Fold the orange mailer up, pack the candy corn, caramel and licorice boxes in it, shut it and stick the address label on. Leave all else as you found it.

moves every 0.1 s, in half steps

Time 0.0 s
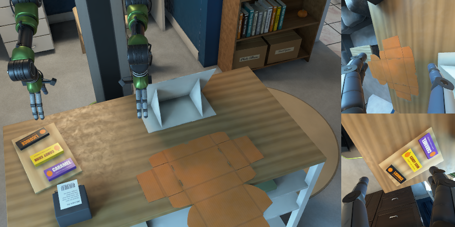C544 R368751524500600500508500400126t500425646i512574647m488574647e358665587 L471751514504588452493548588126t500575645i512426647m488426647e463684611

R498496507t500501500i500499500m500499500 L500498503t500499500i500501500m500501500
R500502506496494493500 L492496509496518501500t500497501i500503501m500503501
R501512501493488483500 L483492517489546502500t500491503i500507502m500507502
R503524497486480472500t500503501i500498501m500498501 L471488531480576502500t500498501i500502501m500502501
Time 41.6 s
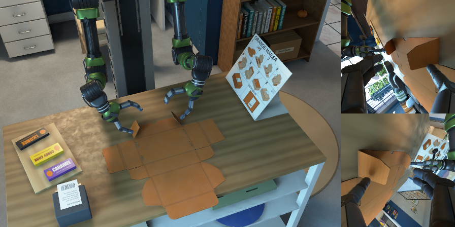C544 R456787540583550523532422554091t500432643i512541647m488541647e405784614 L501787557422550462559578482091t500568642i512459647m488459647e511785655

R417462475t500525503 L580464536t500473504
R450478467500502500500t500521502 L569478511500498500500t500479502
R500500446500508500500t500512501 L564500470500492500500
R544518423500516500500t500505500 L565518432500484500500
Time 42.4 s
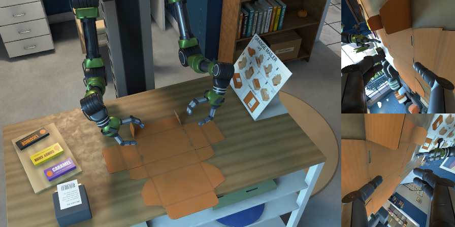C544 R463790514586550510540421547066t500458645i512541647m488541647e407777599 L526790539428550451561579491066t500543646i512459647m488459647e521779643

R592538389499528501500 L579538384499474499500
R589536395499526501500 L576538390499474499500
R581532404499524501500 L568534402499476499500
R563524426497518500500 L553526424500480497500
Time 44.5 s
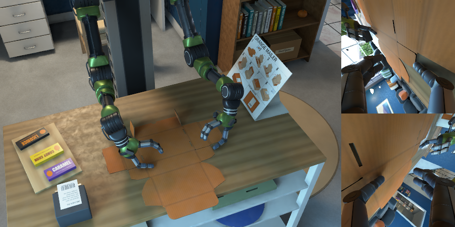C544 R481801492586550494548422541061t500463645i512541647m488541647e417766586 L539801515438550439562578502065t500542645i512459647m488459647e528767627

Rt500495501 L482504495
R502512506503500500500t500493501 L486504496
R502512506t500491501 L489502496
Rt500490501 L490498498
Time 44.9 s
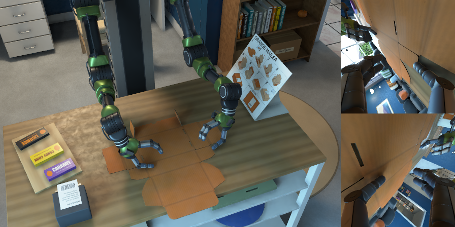C544 R480801492586551494548423541060t500464645i512541647m488541647e417766586 L538801514439551439563578502066t500542645i512459647m488459647e527767627

Rt500489501 L492494497
Rt500487501 L492486497
Rt500486501 L492478497
Rt500485501 L490472495
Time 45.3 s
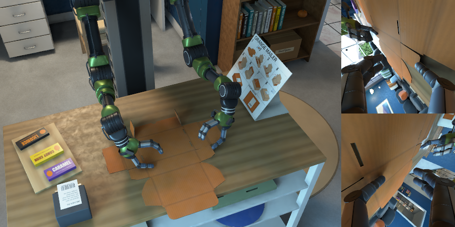C544 R480801492586551494548423541060t500463645i512541647m488541647e417766586 L537798514439551439563578502069t500546645i512459647m488459647e527767627

Rt500484501 L489468496t500496500
Rt500483501 L485468495t500495500
Rt500483500 L479466492t500493500
Rt500482500 L472466490
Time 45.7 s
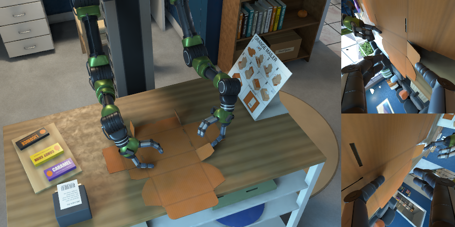C544 R481801493586551494548423541061t500462645i512541647m488541647e417766586 L536793514440551439563578503069t500546645i512459647m488459647e527766626

Rt500481500 L468466488t500492501
Rt500481500 L460468485t500492501
Rt500480500 L454474484t500492501
L447478480t500494500
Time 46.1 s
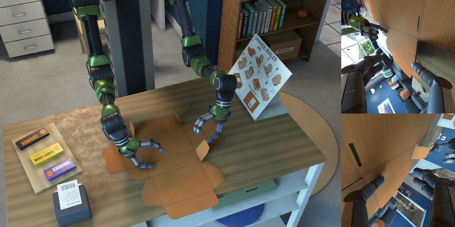C544 R481800493586550494548423541062t500461646i512541647m488541647e417766586 L531787512440551439563577502060t500537646i512459647m488459647e525766624

Rt500479499 L445482480
L439490479t500502500
Rt500478499 L438500478t500505500
L438512478t500506500
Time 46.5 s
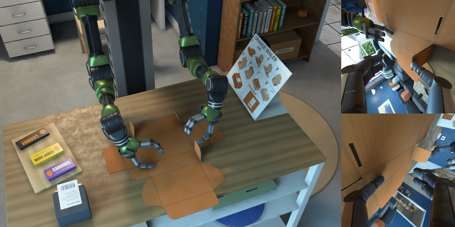C544 R481800493586550494548422541062t500461646i512541647m488541647e417766586 L521786508439551439563578502061t500538645i512459647m488459647e521765622

Rt500477499 L440524478t500505500
Rt500476498 L447536480t500504500
L456546483t500503500
Rt500475498 L465550488t500503500
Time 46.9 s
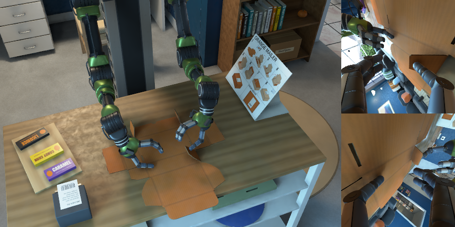C544 R481800493586550494548422541063t500460645i512541647m488541647e417766586 L512792505438550439562578502065t500542645i512459647m488459647e517765621

L472552490
Rt500475498 L481546493
R500516503t500474498 L488540495
R497504503 L493532498
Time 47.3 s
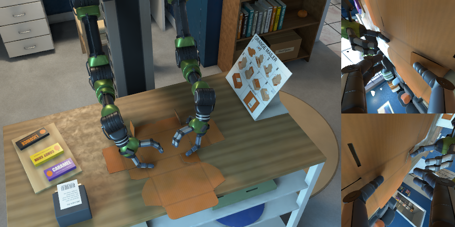C544 R481800493586550494548422541064t500459646i512541647m488541647e417766586 L509798504439550439562578502064t500541645i512459647m488459647e516765621

R489490499 L497528500t500502501
R456482486t500475497
R417482469t500479497 L493520501t500508501
R386490459t500485497 Lt500512501
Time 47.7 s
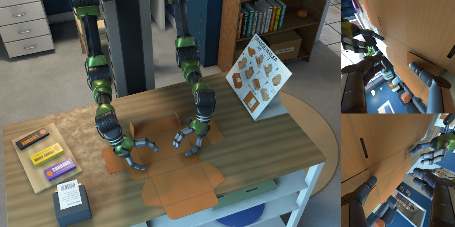C544 R473797490586550494548422541080t500443645i512541647m488541647e415765584 L510800503439550439563578501057t500534645i512459647m488459647e516766622

R375496455t500492499 Lt500514501
R377500457t500498500 Lt500516501
R389500462t500502500 Lt500518501
R422500473t500505501 L494514502t500519501
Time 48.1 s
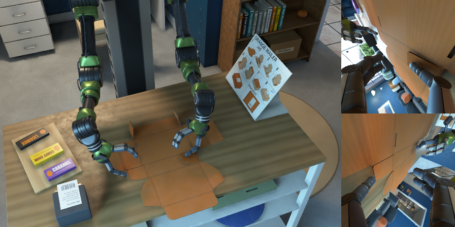C544 R454797483586550495548422540081t500442645i512541647m488541647e407762579 L509800503439550439563578501058t500534645i512459647m488459647e516766622

Rt500512501 Lt500521501
Rt500513501 Lt500522501
R497500500t500511500 Lt500523501
Lt500524500
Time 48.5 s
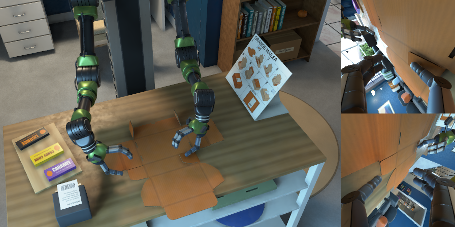C544 R450796482586550495548422540067t500456645i512541647m488541647e404760578 L509799503439550439563578501059t500536645i512459647m488459647e515766622

Lt500525500
Lt500526499
Lt500527499
R503502497 Lt500528498
Lt500528498
Lt500529498
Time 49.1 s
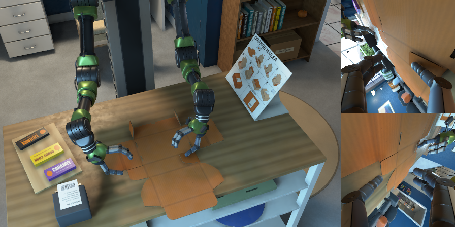C544 R450797482586550495548422540066t500458645i512541647m488541647e405760577 L509799503439550439563578501061t500538645i512459647m488459647e515766622

Lt500529498
Lt500530497
Lt500531497
Lt500531497
R507508502 Lt500532497
R517524504 Lt500532496
R527530506 Lt500533496
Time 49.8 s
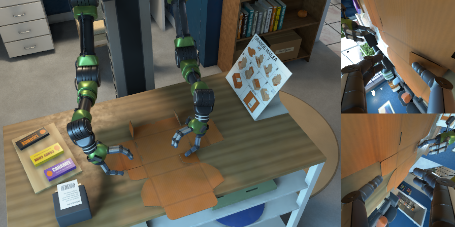C544 R451798482586550495548422540066t500458645i512541647m488541647e405760578 L509799503439550439563578501063t500539645i512459647m488459647e515765621

R528526507
R525514507 Lt500533496
R521506508 Lt500533496
R515504505
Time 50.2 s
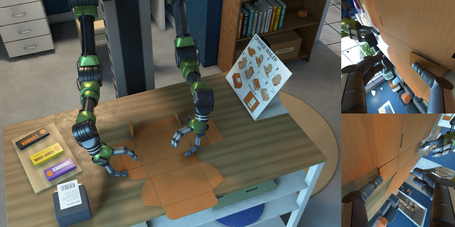C544 R455801483586550495548422540065t500458645i512541647m488541647e407761579 L509799503439550439563578501063t500540645i512459647m488459647e515765621

R511504504 Lt500534496
R510500502
R510496502 Lt500534495
R510490502
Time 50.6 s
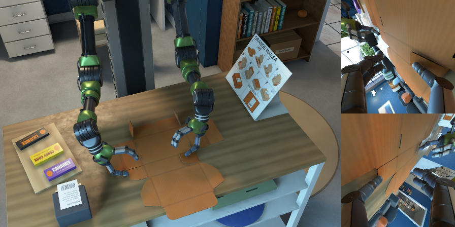C544 R456800484586550494548422540067t500456645i512541647m488541647e407762579 L508799503439550439563578501064t500540645i512459647m488459647e515765621

R510484502
R510476502t500503501
R513472502t500504501
R515470502t500505501
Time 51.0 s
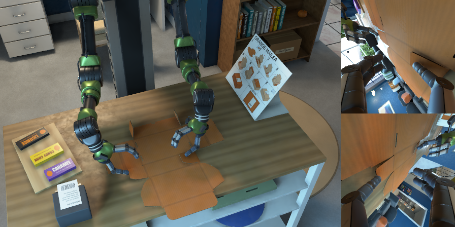C544 R456797484586551494549422540069t500454646i512541647m488541647e407762579 L508798503439550439563578501064t500541645i512459647m488459647e515765621

R520468504t500506500 Lt500534495
R525468507t500507500
R532466509t500508500
R538470512t500508500
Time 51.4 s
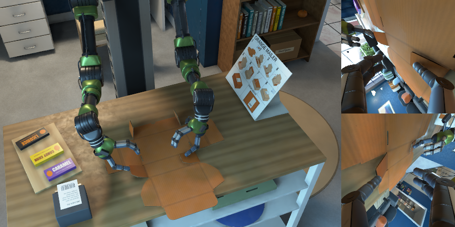C544 R458791484586551494549423540068t500455646i512541647m488541647e408762579 L508798503439550439563578501065t500541645i512459647m488459647e515765621

R544472514t500508500
R550478517 Lt500533495
R553478517
R557486519t500499500
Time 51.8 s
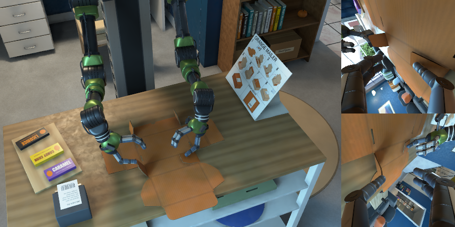C544 R465786487586551494549423541059t500464645i512541647m488541647e411762580 L508798503439550439563578501065t500541645i512459647m488459647e515765621

R562494522t500497500
R564508524t500495500
R564520524t500495501
R558532521t500495501
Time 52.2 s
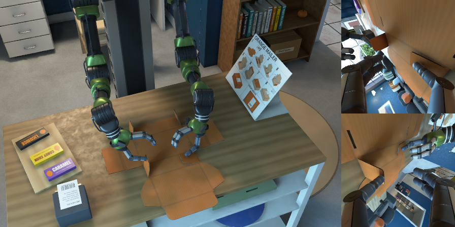C544 R475786491586550495548422540063t500461645i512541647m488541647e415763582 L508798503439550439563578501064t500541645i512459647m488459647e515765621

R550544517t500496500
R540550512
R533552511
R525550507
